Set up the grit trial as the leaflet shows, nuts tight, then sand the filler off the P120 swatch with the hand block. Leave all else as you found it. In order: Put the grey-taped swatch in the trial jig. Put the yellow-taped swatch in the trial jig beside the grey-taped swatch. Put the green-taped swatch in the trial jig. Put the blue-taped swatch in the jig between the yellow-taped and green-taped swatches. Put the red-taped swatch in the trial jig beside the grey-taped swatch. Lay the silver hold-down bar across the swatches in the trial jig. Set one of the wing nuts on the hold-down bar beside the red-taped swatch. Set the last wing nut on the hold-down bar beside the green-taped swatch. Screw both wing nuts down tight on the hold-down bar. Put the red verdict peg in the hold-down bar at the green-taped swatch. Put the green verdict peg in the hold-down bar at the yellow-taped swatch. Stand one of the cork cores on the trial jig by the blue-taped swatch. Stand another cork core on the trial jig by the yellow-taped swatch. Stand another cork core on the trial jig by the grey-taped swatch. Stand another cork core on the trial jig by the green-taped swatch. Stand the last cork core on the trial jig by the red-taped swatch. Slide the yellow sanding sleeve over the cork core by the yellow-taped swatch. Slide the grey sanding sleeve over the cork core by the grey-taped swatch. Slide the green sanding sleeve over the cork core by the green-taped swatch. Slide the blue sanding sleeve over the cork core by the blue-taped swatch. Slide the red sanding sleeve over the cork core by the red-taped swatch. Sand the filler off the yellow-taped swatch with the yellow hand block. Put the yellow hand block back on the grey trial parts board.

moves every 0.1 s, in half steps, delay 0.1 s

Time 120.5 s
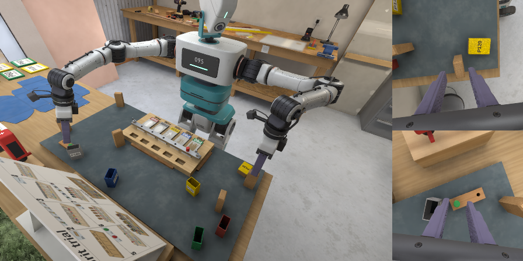C540 R375646395478597488452500588036e412579474 L567635359499600499550502586046e626574407

hold
R500522498e502502500
R500542498500502502500
R502544500
R500532500
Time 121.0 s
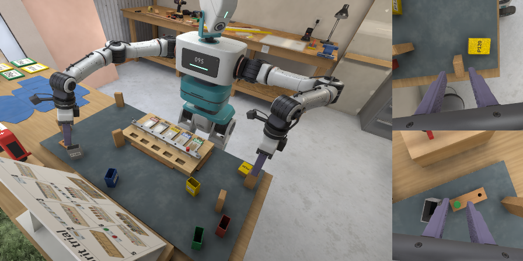C540 R375652394477597488452500588036e413581474 L567635359499600499550502586046e626574407

R500522500
R500514500500500500464
R500510500
R500506500
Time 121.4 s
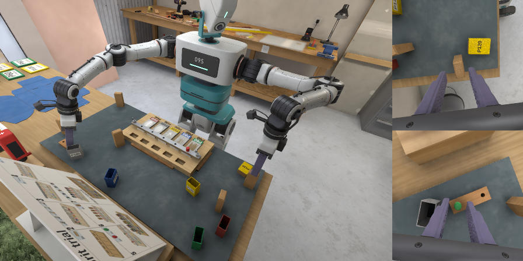C540 R375656394477597488453500588036e413583474 L567635359499600499550502586046e626574407

hold
hold
hold
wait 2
R500474500
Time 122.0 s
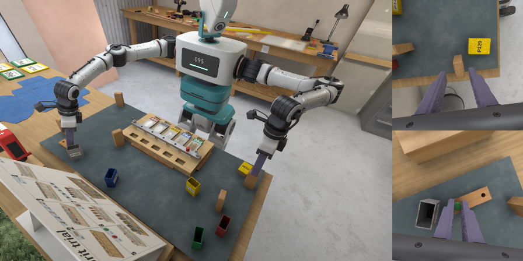C540 R375657394477597488453500588015e413584474 L567635359499600499550502586046e626574407

R504444500500498500500
R524418505500492500500
R551408508500486498500
R583422514502480498500e482446536
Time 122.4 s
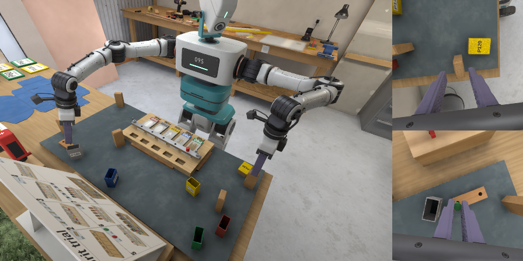C540 R378644395477596487449500586015e410575478 L567635359499600499550502586046e626574407

R611446519504472496500e484454534
R626470521504466496500e486470531
R630482521502464496500e492478519
R630488521502462496500
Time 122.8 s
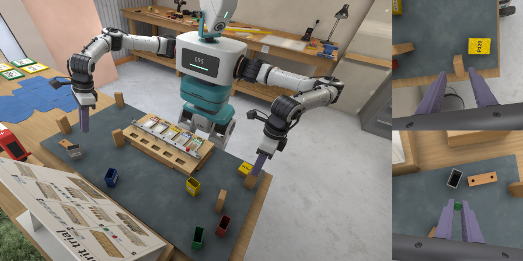C540 R402633399481597483432499573015e407568485 L567635359499600499550502586046e626574407

R633488520502458496500
R633488520502456496500
R634490522502458496500
R634490522500458498500e516482484
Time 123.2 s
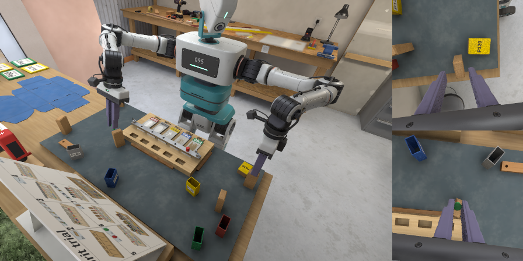C540 R430630403488597479413500549015e408565485 L567635359499600499550502586046e626574407

R633490520498458500500
R630496521498462500500
R626508521498464498500
R609538517498468498500
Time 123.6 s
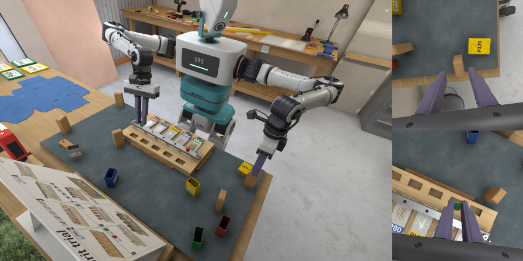C540 R459629408494597476402500521015e413563479 L567635359499600499550502586046e626574407

R585568512498474500500e525522463
R550572506498482500500
R518558502498490500500
R502532502
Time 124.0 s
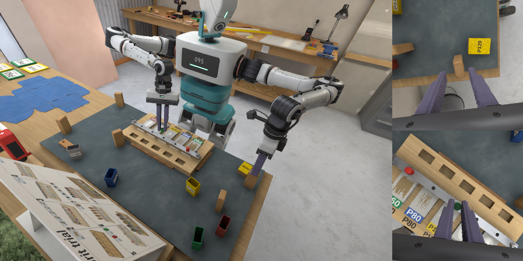C540 R474642410498597474400500504015e416568473 L567635359499600499550502586046e626574407

R500510500
hold
hold
R498504502 L502524504502494498500
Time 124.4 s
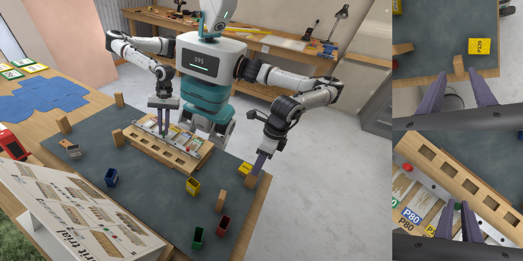C540 R474644410499596473400500503015e416569473 L567635359499600499550502586046e626574407

R498506502502500498500 L501546506502490496500
R498506500 L502548504502492498500
R500504498 L500536500
R500504500 L500524500
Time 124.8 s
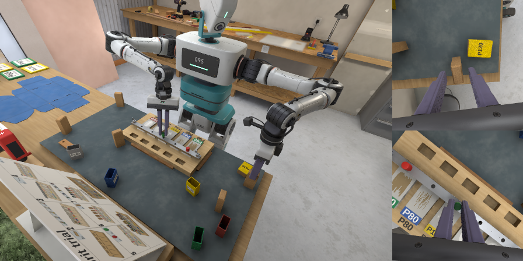C540 R474645410500597475400501503015e416570473 L567643360500600500546500589046e626576406

R500504500 L500516500500500500460
R500504500 L500508500500500500460
R500504500 L500504500500500500460
L500502500500500500460
